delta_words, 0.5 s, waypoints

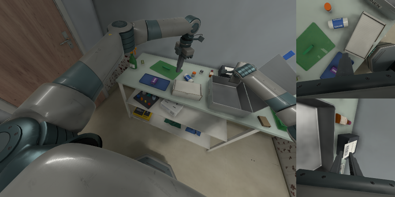R 636 471 612, 47 56 68, 22 -82 53, 23. L 207 414 579, 0 100 0, 30 0 -95, 0. Base. Camera 1268, 0 78 62, 100 0 0

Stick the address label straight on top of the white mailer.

R right 6 down 10 away 17 tipaway 0 L right 0 B500500500
